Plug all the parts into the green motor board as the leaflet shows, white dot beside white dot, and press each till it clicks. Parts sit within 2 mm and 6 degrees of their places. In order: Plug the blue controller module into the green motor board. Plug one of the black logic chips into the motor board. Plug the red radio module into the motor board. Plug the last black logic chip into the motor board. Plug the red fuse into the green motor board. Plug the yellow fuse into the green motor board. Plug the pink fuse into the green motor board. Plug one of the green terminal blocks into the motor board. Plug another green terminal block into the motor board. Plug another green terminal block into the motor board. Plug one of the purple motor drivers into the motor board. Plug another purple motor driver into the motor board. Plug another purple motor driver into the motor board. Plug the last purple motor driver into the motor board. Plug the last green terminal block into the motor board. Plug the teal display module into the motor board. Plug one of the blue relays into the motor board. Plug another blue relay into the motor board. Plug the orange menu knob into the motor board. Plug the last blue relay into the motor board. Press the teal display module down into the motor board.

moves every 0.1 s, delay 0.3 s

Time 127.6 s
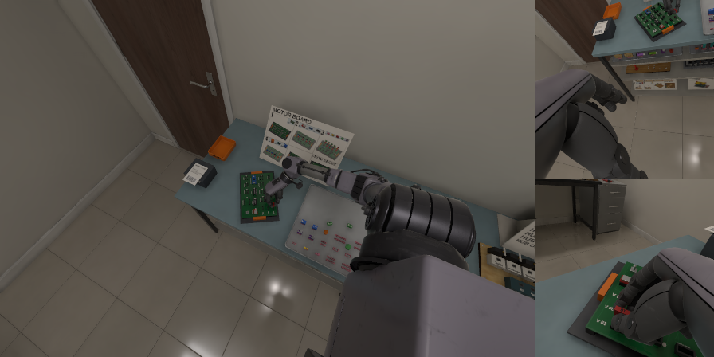C560 R506717342500590456401493486000t516539624i521556625m505553625r488543556l472541551e577634320 L427640192518597483514480403096t515512623i526395624m505394625r484394622l460398603e464625120 E436560

R498512502487500497500t504532484i499484493m500484490
R499509502487499498500t504531484i499483493
R500507501492499499500i499483492r500500499
R500505500m500484490l500501499
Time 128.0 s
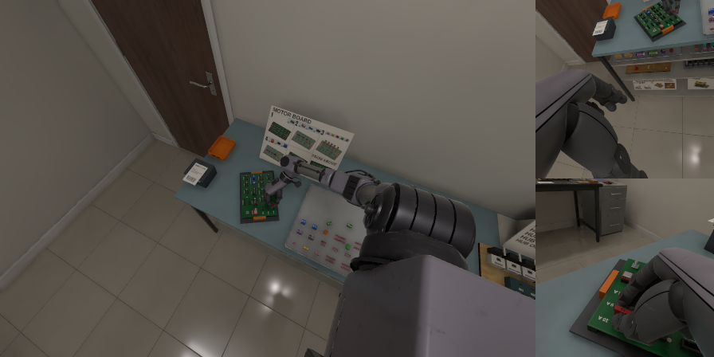C560 R506720342502586448401494487000t516540623i521556625m505552625r488543556l472540551e571636320 L427640192517597483514480403096t515512623i526395624m505394625r484394622l460398603e464625120 E436560

R501504501i499482492
R501504502502500500500
R502504501508500500500
R503503498515500500500
